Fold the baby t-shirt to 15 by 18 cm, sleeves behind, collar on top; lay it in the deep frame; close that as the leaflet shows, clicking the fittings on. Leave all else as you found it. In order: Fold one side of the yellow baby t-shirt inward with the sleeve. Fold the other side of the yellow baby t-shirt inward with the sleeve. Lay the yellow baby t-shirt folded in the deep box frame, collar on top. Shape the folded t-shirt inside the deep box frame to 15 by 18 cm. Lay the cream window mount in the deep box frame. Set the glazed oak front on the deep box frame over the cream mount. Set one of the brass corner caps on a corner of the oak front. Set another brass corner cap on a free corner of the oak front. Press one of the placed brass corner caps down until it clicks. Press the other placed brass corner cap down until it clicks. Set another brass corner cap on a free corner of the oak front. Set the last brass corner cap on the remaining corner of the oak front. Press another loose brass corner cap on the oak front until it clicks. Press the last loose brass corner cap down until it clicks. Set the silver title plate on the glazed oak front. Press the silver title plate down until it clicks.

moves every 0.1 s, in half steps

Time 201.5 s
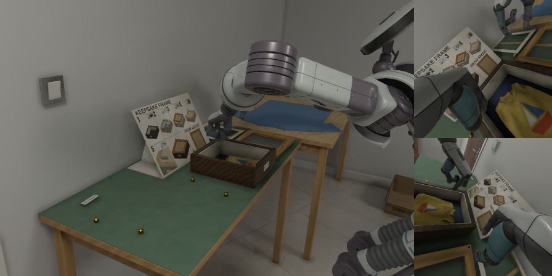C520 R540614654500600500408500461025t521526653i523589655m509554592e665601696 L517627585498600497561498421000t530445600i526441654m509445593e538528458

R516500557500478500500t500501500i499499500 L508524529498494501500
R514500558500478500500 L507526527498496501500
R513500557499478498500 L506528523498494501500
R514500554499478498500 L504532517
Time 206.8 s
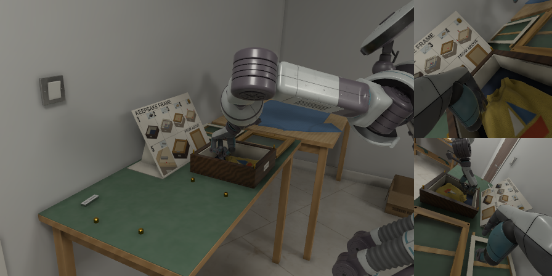C520 R548614681500600500427499432024t521527653i522588655m509554592e669598699 L521645589497600496566499425000t530445600i526441653m509445593e532534470

L498456497
L495456493
L494456492
L495458489
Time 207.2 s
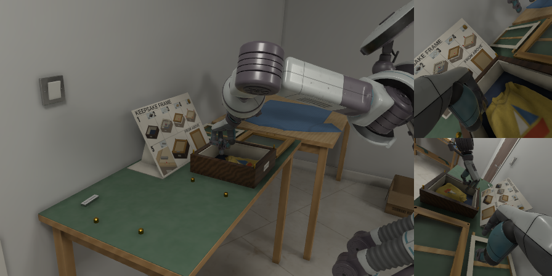C520 R548614681500600500427499432024t521527653i522588655m509554592e669598699 L521637588497600496566499425000t530445600i526441653m509445593e534530466

L494460487
L492462486500500497500
L491464484
L489466481503500498500
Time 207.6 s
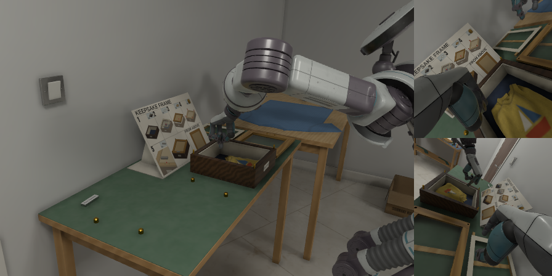C520 R548614681500600500427499432024t521527653i522588655m509554592e669598699 L519628585498600496566498425000t530445600i526441653m509445593e538528460

L487466478
L483466475502500499500
L482466474502500499500
L480470472
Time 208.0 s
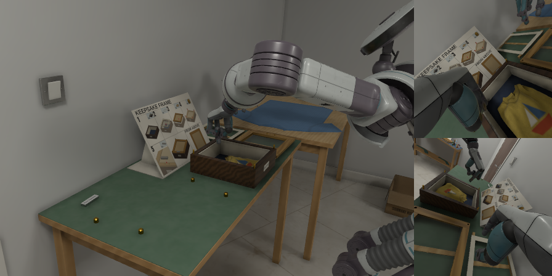C520 R548614681500600500427499432024t521527653i522588655m509554592e669598699 L516621581499600498566499425000t530445600i526441653m509445593e541528452

L481470469502500499500
L480470468503500498500
L480474468
L485484479
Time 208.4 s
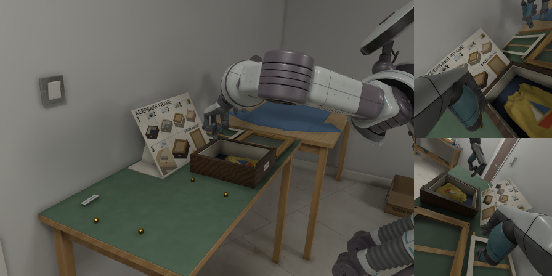C520 R548614681500600500427499432024t521527653i522588655m509554592e669598699 L512615574500600500566500425000t530445600i526441653m509445593e546532443

hold
hold
hold
hold
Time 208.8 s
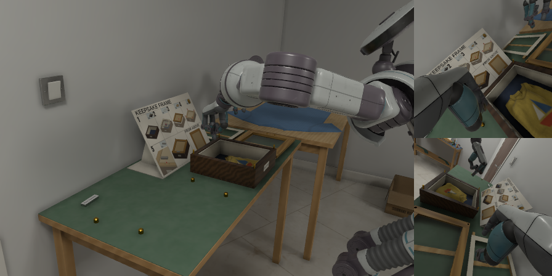C520 R548614682500600500427499432024t521527653i522588655m509554592e669598699 L511615574500600500566500425000t530445600i526441653m509445593e546533442

hold
hold
Rt500496501i500506501m499500505
Rt500484503i500519502m499503524
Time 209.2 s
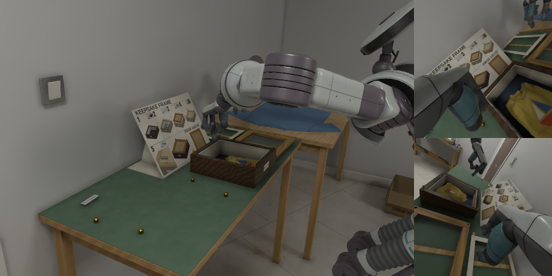C520 R548614681500600500427499432025t521527653i522589655m509554593e669598699 L511615573500600500566500425000t530445600i526441653m509445593e546533442

Rt500469501i504530501m497528551
Rt500465498i504532497m496567555
Rt500474496i507523496m498565537
Ri505512497m500546512
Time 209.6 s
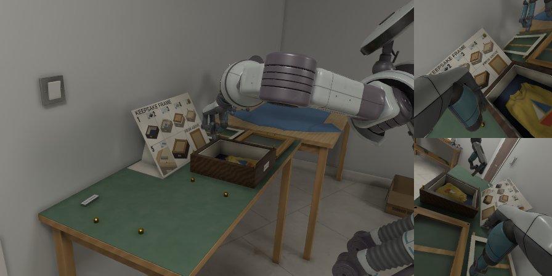C520 R548614681500600500427499432092t521495654i525621656m505594651e669598699 L511615573500600500566500425000t530445600i526441653m509445593e546533442

Rm501523500
hold
hold
R500500503t500503501i500499500m500499500
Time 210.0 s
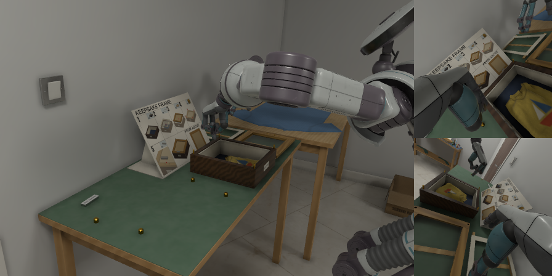C520 R548614681500600500427499432119t521487652i530630654m506630654e669598699 L511615573500600500566500425000t530445600i526441653m509445593e546533442

R498502514500498500500t500508501i500496501m500495500
R496506525500494500500t500511501i500493501m500491500
R495508531500492500500t500512500i500491500m500490500
R494510533500492500500t500511500i500490500m500489500
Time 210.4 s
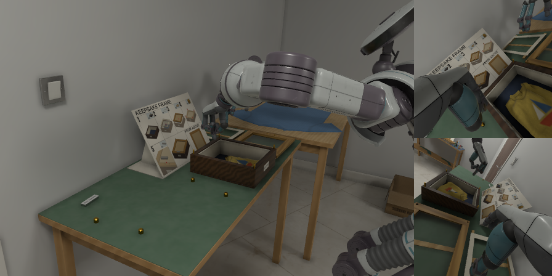C520 R547615686500600499429499429104t521498653i529622655m506622654e668597698 L511615573500600500566500425000t530445600i526441653m509445593e546533442

R494510533500494500500t500511500i500490500m500489500
R495512531500494500500t500511500i500490500m500489500
R494512529502494499500t500512500i500489500m500489500
R494512529502492499500t500512500i500489500m500488500
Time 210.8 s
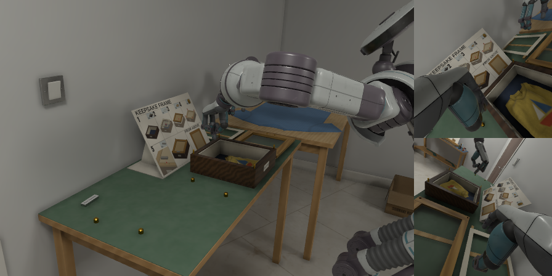C520 R546617692500600499433499426078t521511653i529609654m506608654e665597697 L511615573500600500566500425000t530445600i526441653m509445593e546533442

R494512529502492499500t500511500i501489500m500488500
R494514529500494500500t500509500i501489500m500488500
R494514529501494502500t500508500i500489500m500490500
R492514527501494502500t500501500i500495500m500495500
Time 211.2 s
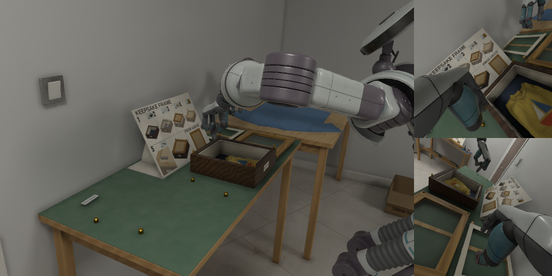C520 R545620698500600499437499423052t521523653i530595655m506594654e662596696 L511615573500600500566500425000t530445600i526441653m509445593e546533442

R494514526502494499500t500501500i500495500m500496500
R493516525502494499500t500498500i500499500m500500501
R493518525500492500500t501510498i500493499m500497499
R495518523500492500500t500501500i500499500m500499500
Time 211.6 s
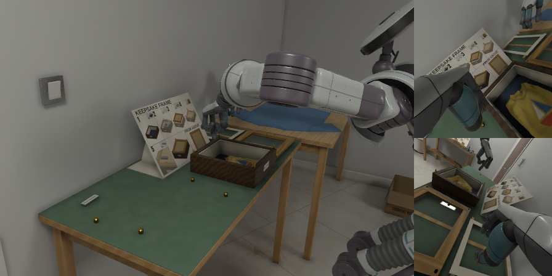C520 R543623703500600500440500420047t521524653i530591654m506591655e658595695 L511615573500600500566500425000t530445600i526441653m509445593e546533442

R495518523500492500500t500503500i500498500m500498500
R493516522503494500500t500498501i500502501m500501501
R492518520503494500500
R492518520t500499500
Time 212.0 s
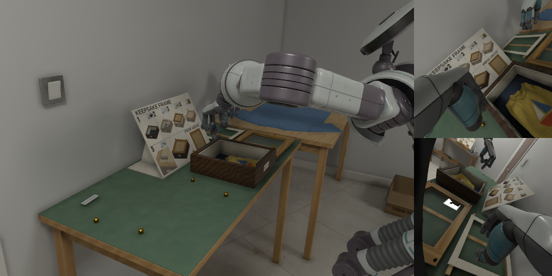C520 R542627708500600500444500417044t521526653i530590655m506590655e654594693 L511615573500600500566500425000t530445600i526441653m509445593e546533442

R493520522500496500500
R493522522500496500500
R492524520500496500500
R491524519502496499500
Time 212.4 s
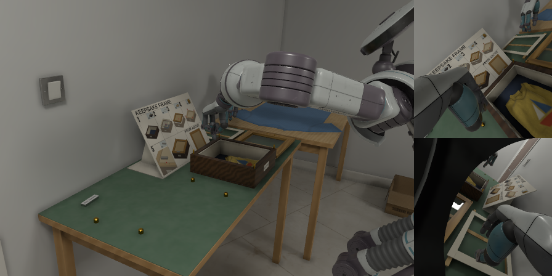C520 R541631711500600500447500415045t521526653i530591655m506591655e650593691 L511615573500600500566500425000t530445600i526441653m509445593e546533442

R491524519502496499500
R493526517500496500500
R493528517500496500500
R493528517501496502500
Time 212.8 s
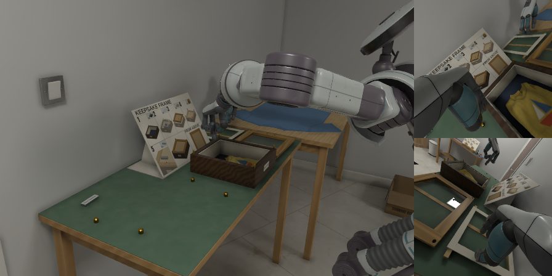C520 R539636715500600499449499414045t521526653i530591655m506591655e644592688 L511615573500600500566500425000t530445600i526441653m509445593e546533442

R490528514503496500500
R493526515502496499500
R494516509
hold
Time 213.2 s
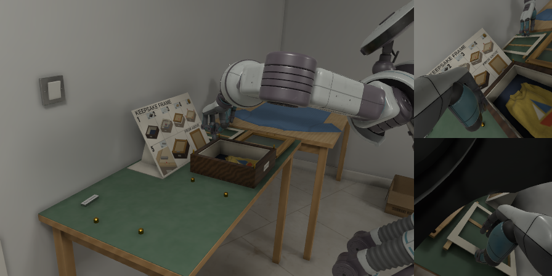C520 R538642718500600500452500412045t521526653i530591655m506591655e639590685 L511615573500600500566500425000t530445600i526441653m509445593e546532442

hold
hold
hold
hold
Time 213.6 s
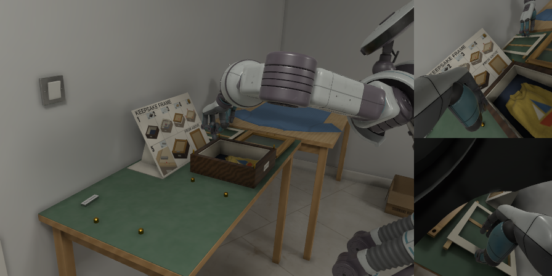C520 R538642718500600500452500412045t521526653i530591655m506591655e639590685 L511615573500600500566500425000t530445600i526441653m509445593e546533442

R503506505
R508512511
R509516513
R505516511
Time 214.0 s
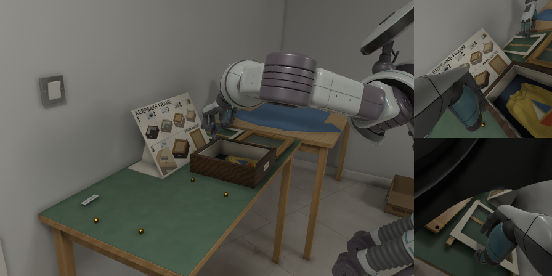C520 R539644720500600500452500412045t521526653i530591655m506591655e639590685 L511615573500600500566500425000t530445600i526441653m509445593e546533442

R502518506501500502500
R501518502
R500520500
R500518500
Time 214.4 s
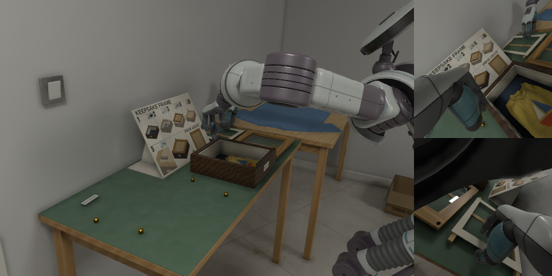C520 R539647721500600500452500412045t521526653i530591655m506591655e639592684 L511615573500600500566500425000t530445600i526441653m509445593e546533442

R500512500
hold
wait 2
R500502500
R500506500
